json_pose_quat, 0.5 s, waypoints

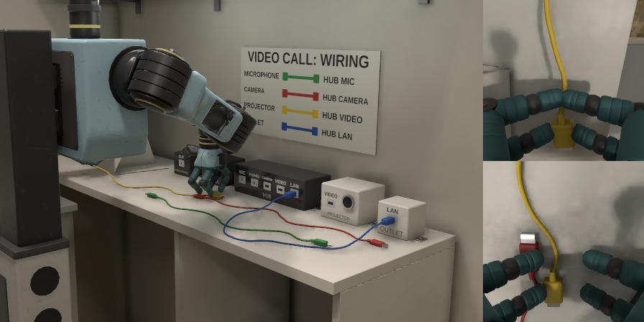R 461 113 862, -1 0 -100, 96 29 -1, 31, tips 19 -24 109, 19 24 109, -19 23 109, -19 -23 109. L 328 534 888, 0 0 -100, -100 0 0, 0, tips 19 5 108, 19 -6 109, -19 -16 108, -19 15 107. Base. Camera -564 -1172 1297, 65 73 -20, 75 -66 0
{"right": {"position": [0.461, 0.113, 0.862], "rotation": [0.002, -0.595, -0.804, 0.002], "gripper": 0.031, "thumb": [0.019, -0.024, 0.109], "index": [0.019, 0.024, 0.109], "middle": [-0.019, 0.023, 0.109], "ring": [-0.019, -0.023, 0.109]}, "left": {"position": [0.328, 0.534, 0.888], "rotation": [0.000, -0.708, 0.707, 0.001], "gripper": 0.000, "thumb": [0.019, 0.005, 0.108], "index": [0.019, -0.006, 0.109], "middle": [-0.019, -0.016, 0.108], "ring": [-0.019, 0.015, 0.107]}, "base": [0.000, 0.000, 0.000]}

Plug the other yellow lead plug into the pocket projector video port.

{"right": {"position": [0.460, 0.110, 0.851], "rotation": [0.001, -0.595, -0.804, 0.001], "gripper": 0.021, "thumb": [0.019, -0.018, 0.109], "index": [0.019, 0.019, 0.109], "middle": [-0.019, 0.018, 0.109], "ring": [-0.019, -0.020, 0.109]}, "left": {"position": [0.327, 0.534, 0.889], "rotation": [0.002, -0.708, 0.707, -0.001], "thumb": [0.019, -0.008, 0.096], "index": [0.019, 0.013, 0.089], "middle": [-0.019, 0.004, 0.091], "ring": [-0.019, -0.004, 0.091]}}
